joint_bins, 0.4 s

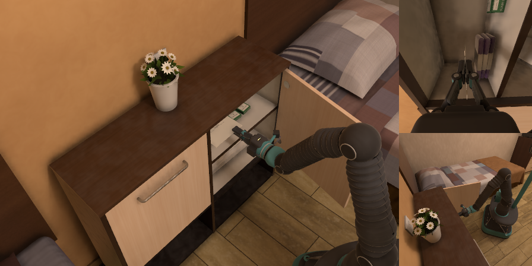R joints 52 19 132 -7 -60 93, 465 -479 98, 69 -72 -2, -2 1 -100, 0. Torso joints 81. Camera 550 558 1263, 4 -66 -75, -100 1 -5

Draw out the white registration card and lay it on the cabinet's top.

134 70 156 115 165 137 1 128
